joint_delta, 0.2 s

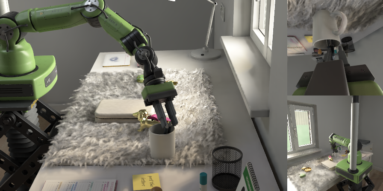R joints 0 76 -43 65 -4 17 -117, 583 -310 119, 31 -62 -72, 90 44 0, 23. Torso joints 223. Camera 601 -1466 697, -7 92 -39, 100 6 -5

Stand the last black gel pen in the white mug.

R496491498509498500497500
